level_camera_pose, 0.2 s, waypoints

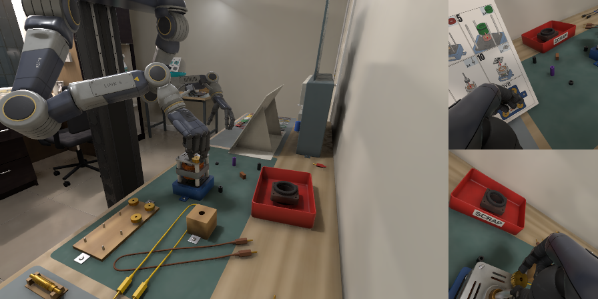R -74 268 582, 0 100 1, 84 0 -55, 8, tips 11 30 124, 15 62 125, 7 44 66, -10 41 58, -21 40 53. L -24 300 1014, -24 91 -35, -82 0 57, 95, tips 15 8 124, 21 -101 126, 4 -102 125, -13 -102 121, -28 -100 105. Base. Camera 1202, 1 39 92, 100 -2 0
R482567396500600501584500445008t500500500i500500500m500500500r500500500l500500500 L494575504476591465418500557095t500500500i500500500m500500500r500500500l500500500 B500500500

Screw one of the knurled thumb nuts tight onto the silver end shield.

R481567396500600500576500435000t507523492i504477491m500500498r500500499l500501498 Ll500499500
